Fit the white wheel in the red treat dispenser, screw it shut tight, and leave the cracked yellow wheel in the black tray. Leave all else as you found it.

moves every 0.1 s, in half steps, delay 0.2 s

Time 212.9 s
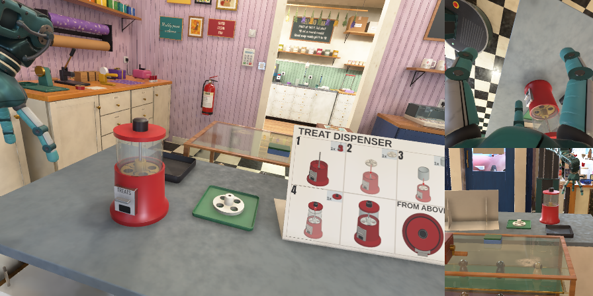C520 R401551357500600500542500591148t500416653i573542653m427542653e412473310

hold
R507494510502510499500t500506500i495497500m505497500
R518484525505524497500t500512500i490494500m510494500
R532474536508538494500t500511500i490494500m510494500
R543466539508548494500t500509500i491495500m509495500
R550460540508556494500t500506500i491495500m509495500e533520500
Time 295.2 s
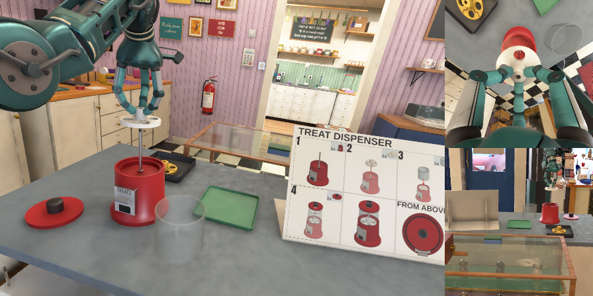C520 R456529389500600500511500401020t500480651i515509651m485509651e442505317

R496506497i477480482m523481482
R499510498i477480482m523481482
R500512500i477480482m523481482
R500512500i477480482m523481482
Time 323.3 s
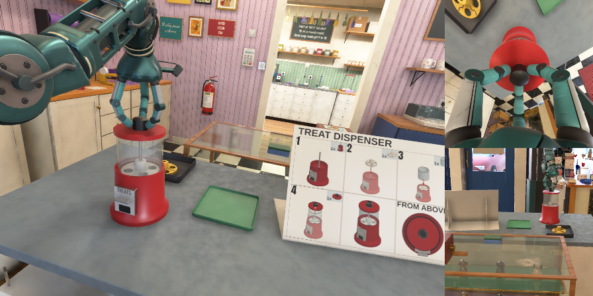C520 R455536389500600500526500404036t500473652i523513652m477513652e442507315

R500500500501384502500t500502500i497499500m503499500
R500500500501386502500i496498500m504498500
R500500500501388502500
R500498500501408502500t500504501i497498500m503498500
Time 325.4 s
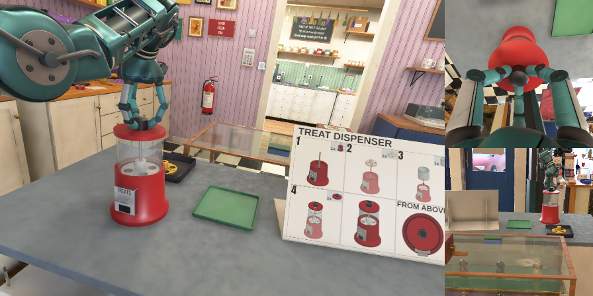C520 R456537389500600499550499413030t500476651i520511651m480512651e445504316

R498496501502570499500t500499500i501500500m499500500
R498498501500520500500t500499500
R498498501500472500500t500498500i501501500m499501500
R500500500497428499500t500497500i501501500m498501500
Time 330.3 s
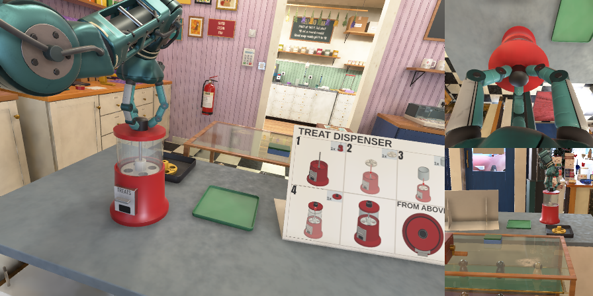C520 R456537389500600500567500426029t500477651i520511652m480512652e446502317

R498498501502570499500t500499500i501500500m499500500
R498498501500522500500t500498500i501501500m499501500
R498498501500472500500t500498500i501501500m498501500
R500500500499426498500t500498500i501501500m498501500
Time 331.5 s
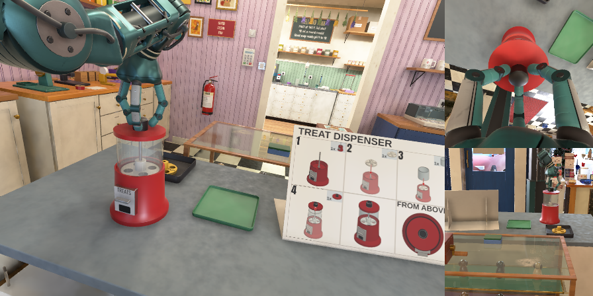C520 R456537389500600500598500479036t500474652i523513653m477513653e450488325

R500498500t500519491i476486487m524486486
R500498500500514500500t500514493i482489490m519489489
R500498500500542500500t500513495i483490492m517490491
R500498500500576500500t500512495i484491492
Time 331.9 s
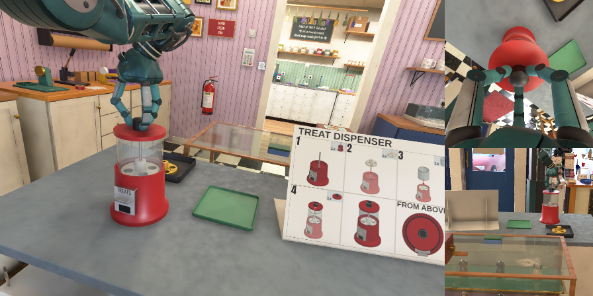C520 R456537389500600500600500504029t500477651i520511651m480512652e450483327

R500498500500602500500
R500498500500614500500
R500498500500616500500
R500498500502616499500
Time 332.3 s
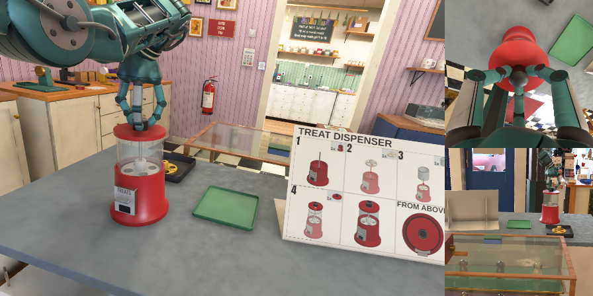C520 R456537389500600500586500449029t500477651i520511651m480512652e448499319

R500498500502614499500t500509496i488493494m513493494
R500498500502596499500t500503499i496498498m504497498
R498498501500570500500t500499500i501500500m499500500
R500498500500522500500t500499500
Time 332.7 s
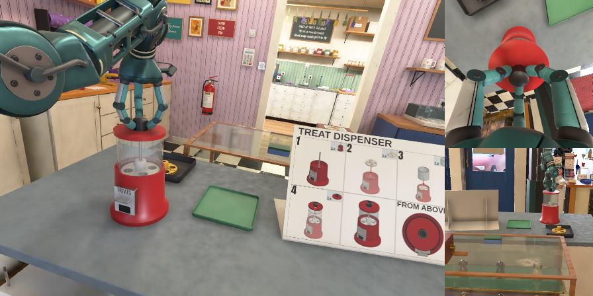C520 R456537389500600500532500405029t500477651i520511651m480512652e443506315

R500498500500472500500t500498500i501501500m499501500
R500500500500426500500t500498500i501501500m498501500
R500500500500400500500t500494500i505503500m495503500
R500500500500386500500i506504500m495503500
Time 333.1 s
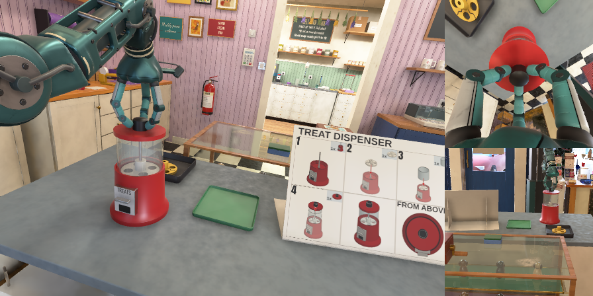C520 R456537389500600500512500401034t500475652i522513652m478513652e441508314

R500500500500384500500t500502500i499499500m502499500
R500500500498384501500t500503500
R500500500498388501500i497498500
R500498500501406502500t500504500i496498500m504498500
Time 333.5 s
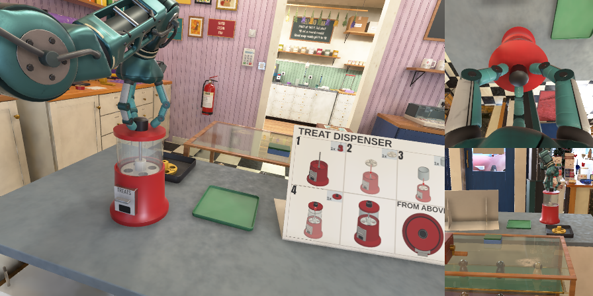C520 R456537389501600500583500443040t500472652i525515652m475514652e448496321

R500500500501430502500t500502500i496498499m504498499
R500500500500458500500t500512496i485491493m516491493
R500500500500480500500t500521490i475485485m526485484
R500498500500494500500t500515493i481489490m520488489
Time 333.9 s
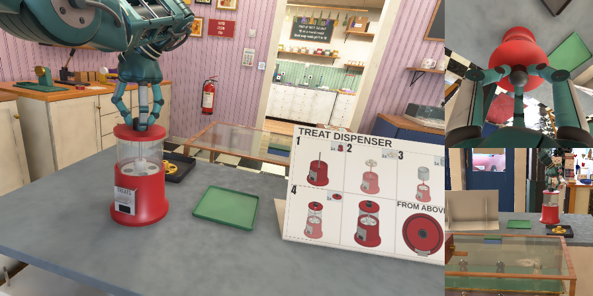C520 R456537389500600500600500501033t500475652i521512652m479512652e450483327

Rt500512495i484491492m517490491
Rt500511495i486492493m515491492
Rt500510495m514492492
R500498500500504500500t500510496i487493494m513492493
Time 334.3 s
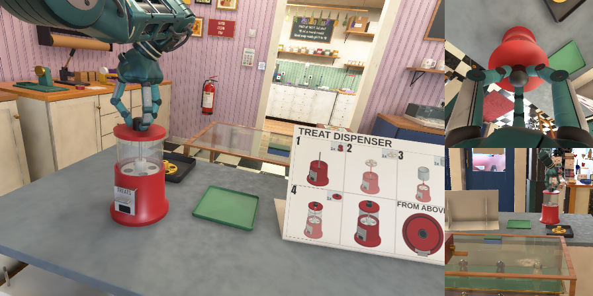C520 R456537389500600500600500505029t500477651i520511651m480511652e451482328

R500498500500520500500
R500498500500542500500m514492493
R500498500500576500500
R500498500500602500500
R500498500500614500500
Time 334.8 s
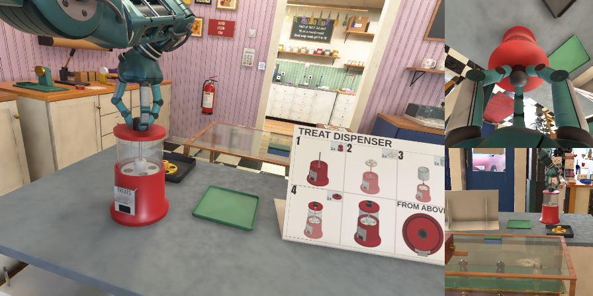C520 R456537389500600500600500491030t500476651i520511651m480511651e450486326

R500498500500616500500t500512495i485491493m516490492
R500498500502616499500t500514494i483490491m518489490
R498498501502614499500t500511495i486492493m515491492
R498498501502596499500t500504499i495497498m505497498
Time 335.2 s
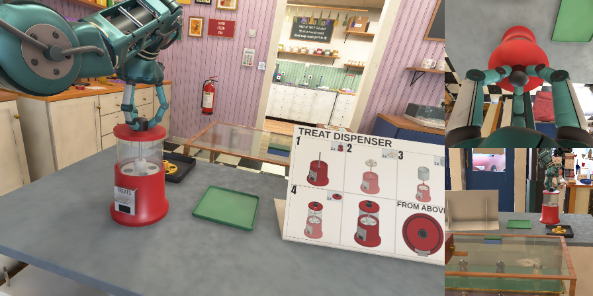C520 R456537389500600499567500426029t500476651i520511651m480511652e446502317

R499498503500570500500t500499500i501500500m499500500
R501498502500522500500t500498500i501501500m499501500
R500498500500474500500t500498500i501501500m499501500
R500500500499428498500t500497500i501501500m499501500
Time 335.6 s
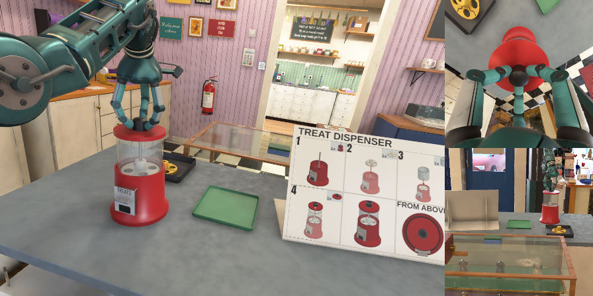C520 R456537389500600500506500400031t500476652i521512652m479512652e440508314

R500500500497400499500t500495500i504503500m495503500
R500500500498386501500t500495500i505503500
R500500500499384503500t500502501i499499501m502499501
R500502500501384502500t500503501
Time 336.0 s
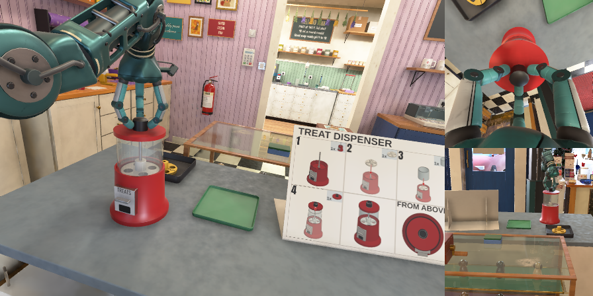C520 R456537389501600500544499410038t500472652i523513652m476514652e444505316

R500500500501390502500m504498500
R500500500501408502500i499499500
R500498500500432500500t500507497i492495496m509495496
R500500500500458500500t500514495i484491492m517490492
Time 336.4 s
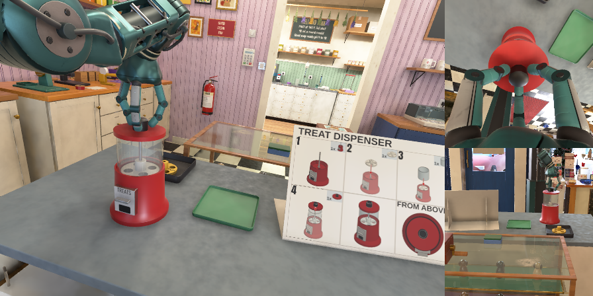C520 R456537389501600500595500469036t500473653i523513653m477513653e449492323

Rt500520491i477487487m524486486
R498498501500514500500t500515494i481489490m520488489
R500498500500542500500
R500498500500574500500t500514494i482490491m519489490
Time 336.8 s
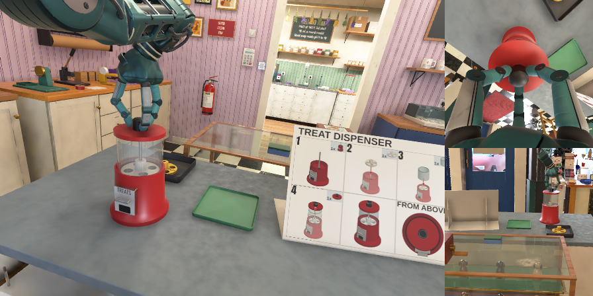C520 R456537389500600500600500503029t500477651i520511651m480511652e451483327

R500498500500600500500
R500498500500614500500
R500498500502616499500
R498498501502616499500
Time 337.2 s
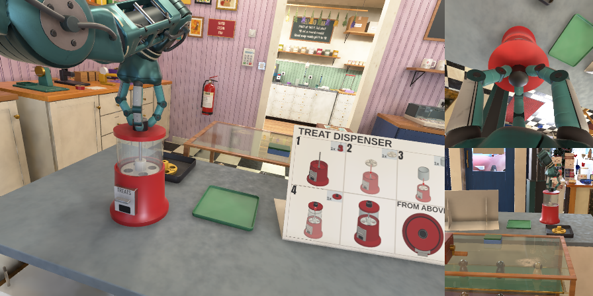C520 R456537389500600500586500449029t500477652i519511651m480512652e448499319

R498498501500614500500t500510496i487493494m514492493
R498498501500596500500t500504499i495497498m505497498
R499498503500568500500t500499500i501500500m499500500
R499498503500520500500t500499500
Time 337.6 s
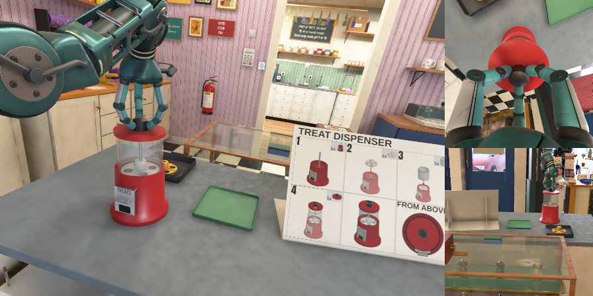C520 R456537389500600500523500403030t500476652i520511651m480512652e441508314

R498498501500474500500t500498500i501501500m499501500
R500500500499428498500t500497500i501501500m499501500
R502502499499400498500t500494500i504503500m495503500
R502500499500386500500i506503500m495503500
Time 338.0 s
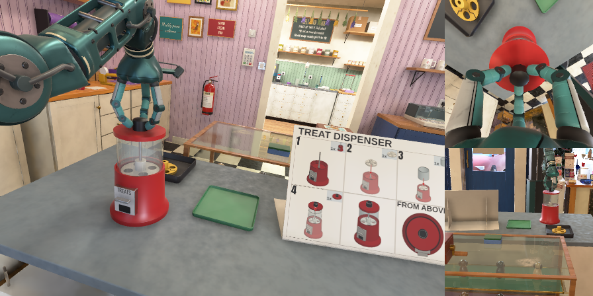C520 R455537389500600500517500402034t500474652i522513652m478513652e442507315

R500500500499384503500t500502500i498499500m503499500
R500500500499384503500m504498500
R500500500500388500500i496498500
R500500500501408502500t500504500i497498500m503498500
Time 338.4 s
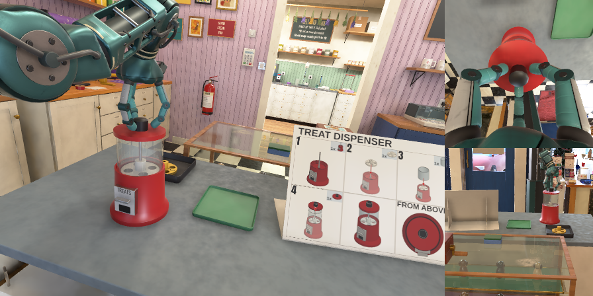C520 R456537389500600500582500443040t500472652i525514652m476514652e448496321

R498498501501432502500t500505499i494496498m507496498
R500498500500460500500t500514494i481489491m520489490
R500498500500480500500t500516493i479488489m522487488
R500498500500492500500t500513494i483490491m519489490
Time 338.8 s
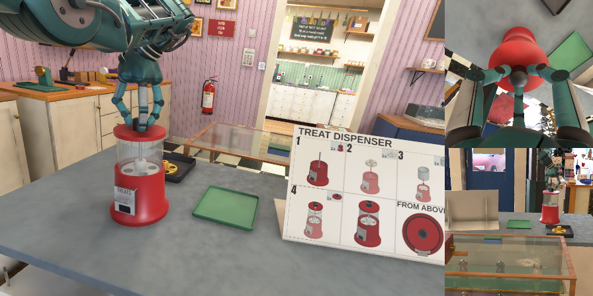C520 R456537389500600500600500495033t500475652i521512652m478513653e450486326

R500498500t500511495i485492492m516491491
Rt500510496i487492493m515491492
Rt500509496i488493494m514492493
R500498500500504500500
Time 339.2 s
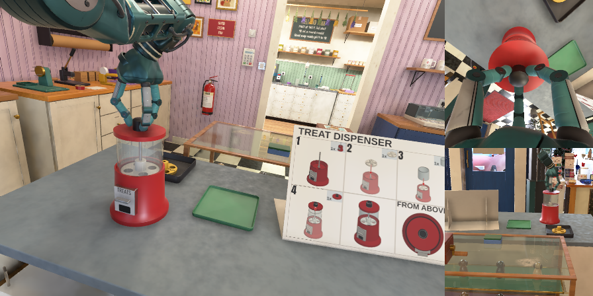C520 R456537389500600500600500505030t500476651i520511652m480512652e451482327

R500498500500520500500t500508497m513492494
R500498500500544500500
R500498500500576500500
R500498500500600500500
R500498500500614500500
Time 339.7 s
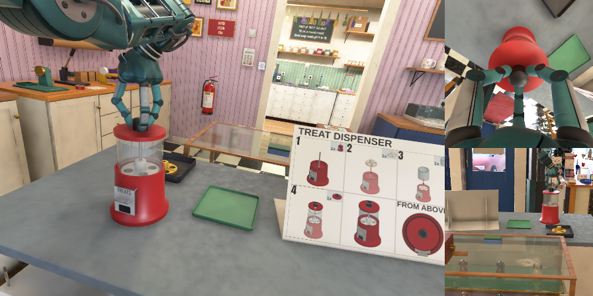C520 R456537389500600500599500484030t500476652i520511652m479512652e450491324

R500498500500616500500t500510496i487492494m515491493
R500498500500616500500t500512495i485491492m517490491
R498498501502612499500t500509496i488493494m513492493
R498498501502596499500t500503499i496498498m505497498
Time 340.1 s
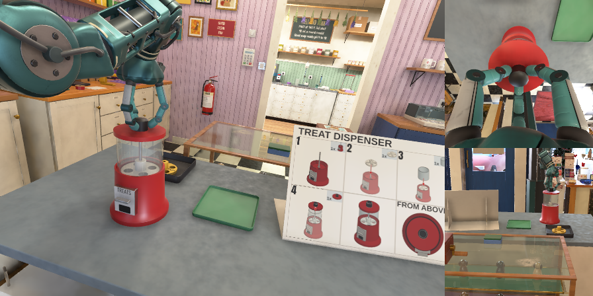C520 R456537389500600499566500425030t500476652i520511652m479512652e446502317

R498498501502570499500t500499500i501500500m499500500
R498498501500522500500t500498500i501501500m499501500
R498498501499474498500t500498500i501501500m499501500
R500500500497428499500t500497500i501501500m498501500
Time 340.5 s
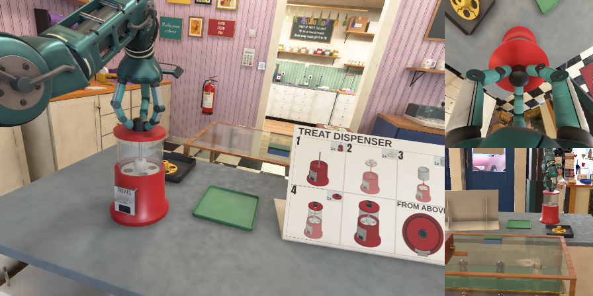C520 R456537389500600501502501400033t500475652i521512652m478513653e440508314

R502502499498402501500t500494500i505503500m495503500
R502502499500390500500i506503500m495503500
R500500500500388500500t500502501i498499500m503498500
R500500500500386500500t500503501i496498500
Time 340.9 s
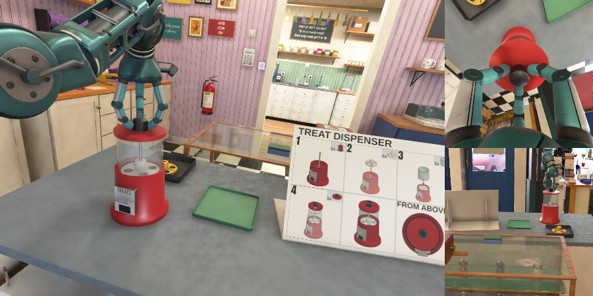C520 R456537389501600500543499410039t500472652i523514652m476514653e444505315

R500500500499390503500t500504501i496498500m505497500
R500500500499410503500t500505500i496498500m503498500
R500498500501434502500t500507497i492495497m509495496
R500498500500460500500t500514494i483490492m519489491
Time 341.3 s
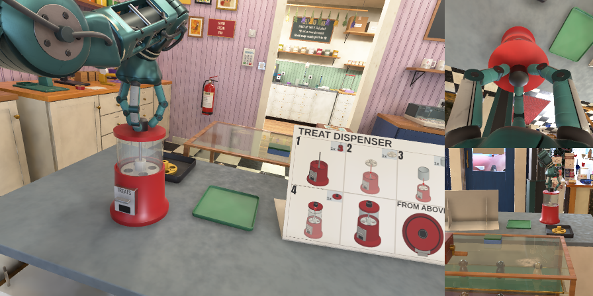C520 R456538389501600500594499467036t500473653i523513652m478513653e449493322

Rt500510496i487492494m515491493
R500498500500512500500t500510496i487492494m515492493
R500498500500540500500i486492493m515491492
R501498502500574500500
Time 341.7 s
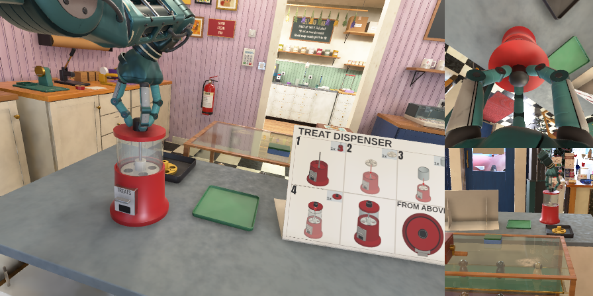C520 R456538389500600500600500499030t500476652i520512652m480512652e450484327

R501498502500600500500t500511495
R500498500502610499500
R500498500502614499500t500512495i486492493m517490491
R500498500500614500500i485491492
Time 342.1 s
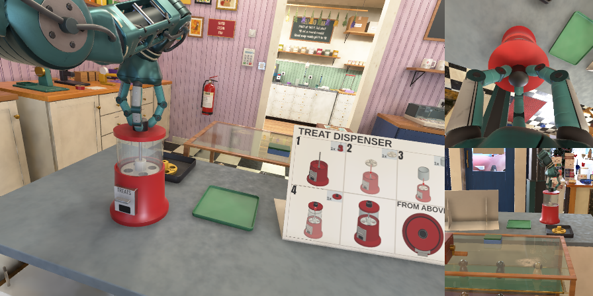C520 R456538389500600499584500446030t500476652i520511651m480512652e448499319

R500498500500610500500t500509497i488493495m513492494
R498498501502594499500t500503499i496498498m505497498
R498498501502568499500t500499500i501500500m499500500
R500498500500520500500t500499500i501501500m499501500
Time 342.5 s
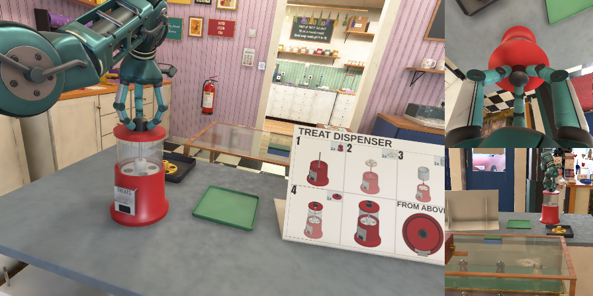C520 R456538389500600499531499405030t500476652i520511651m480512652e443506315

R500498500500472500500t500498500i501501500m499501500
R500500500499430498500t500497500i501501500m498501500
R500500500499402498500t500494500i505503500m494503500
R500500500498390501500i505503500
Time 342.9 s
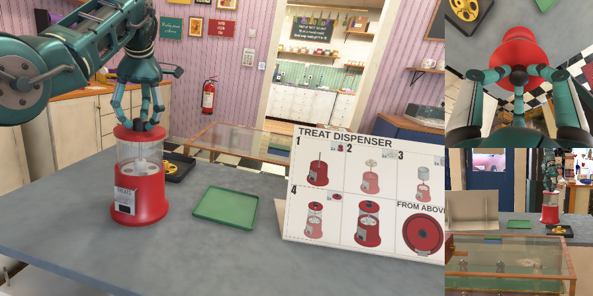C520 R456537389500600500512500401034t500475652i522513652m478513653e441508314

R500500500499388503500
R500500500501388502500t500498500
R501500502501390502500t500502501i498499501m503498500
R500500500501408502500t500508501i493496501m508495500
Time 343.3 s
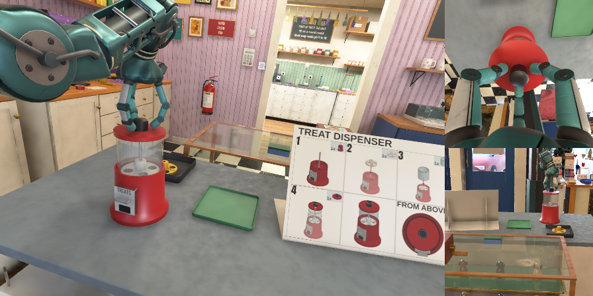C520 R456537389501600500575499433046t500469652i527515652m473516653e447500318

R500498500500434500500t500511500i490494500m510494500
R500500500500460500500t500508497i490494496m510494496
R500498500500480500500t500501499i498499499m501499499
Rt500509496i489494495m512493494
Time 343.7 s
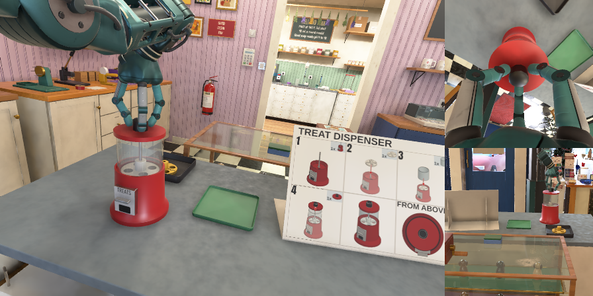C520 R456537389500600500600500495032t500476653i521512653m479512653e450485326

R500498500t500519492i478487488m523487488
Rt500528486i467481478m534480477
Rt500529484i465480475m536479474
R500498500500502500500t500527486i468482478m533481477
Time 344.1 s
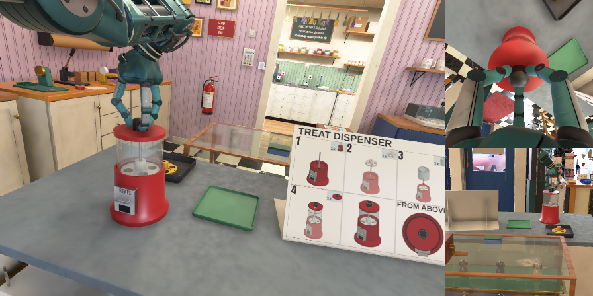C520 R456538389500600500600500501028t500478652i519511652m480511652e450484327

R500498500500516500500t500521490i475486485m526485484
R500498500500534500500t500520491i476486486m525485485
R500498500500556500500
R500498500500572500500
R500498500500580500500
